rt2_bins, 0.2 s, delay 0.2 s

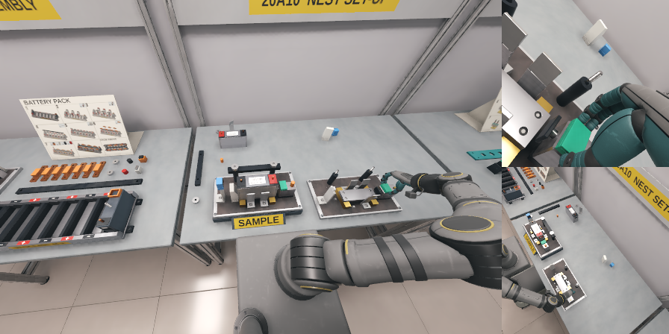R 309 -444 93, 1 0 -100, 100 -2 1, 39, tips 12 13 105, 17 63 105, 3 64 106. Base. Head -6 53. Camera 13 150 691, 60 -6 -80, -10 -100 0

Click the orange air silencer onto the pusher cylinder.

0 128 128 128 128 128 128 92 128 130 128 128 127 128 129 128 128 128 128 128 128 128
